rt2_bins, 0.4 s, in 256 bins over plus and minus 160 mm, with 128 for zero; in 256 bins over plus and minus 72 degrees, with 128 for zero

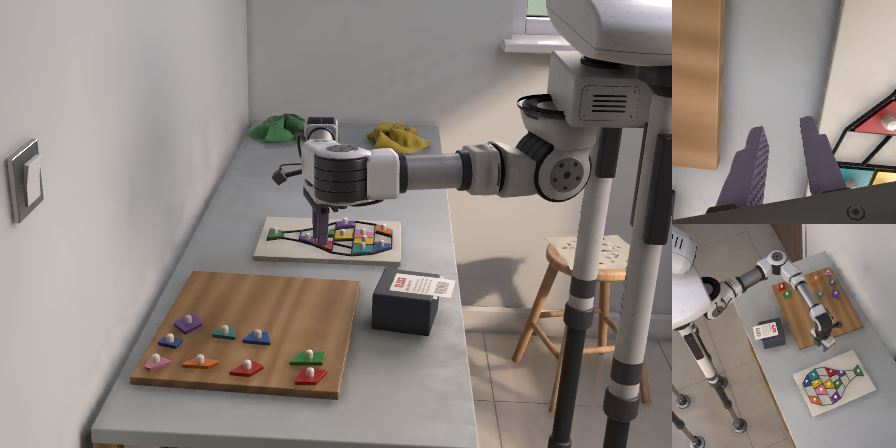R 641 -281 82, 0 0 -100, 29 -96 0, 26. Base. Camera 579 1520 851, 2 -92 -38, -100 -2 2

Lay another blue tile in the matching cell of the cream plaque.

0 152 211 128 128 128 100 194 128 128 128
